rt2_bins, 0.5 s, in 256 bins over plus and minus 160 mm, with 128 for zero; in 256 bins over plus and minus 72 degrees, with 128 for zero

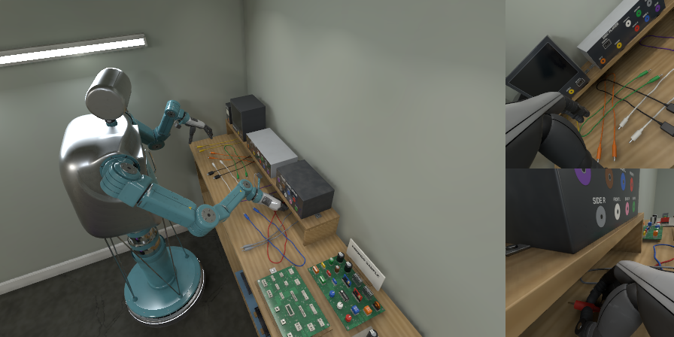R 669 -247 825, 73 18 -66, 24 -97 0, 1, tips 18 35 106, 18 56 108, 6 45 67. L 416 240 986, 0 0 -100, -100 0 0, 96, tips 15 12 123, 21 -106 124, 4 -106 125. Base. Camera 219 -1002 1743, 29 73 -62, 92 -40 -4

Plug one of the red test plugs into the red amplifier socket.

0 122 129 132 128 127 129 255 127 121 133 127 134 133 128 128 126 128 128 128 128 128 128 0 128 128 128 128 128 128 128 128 128 128 128 128
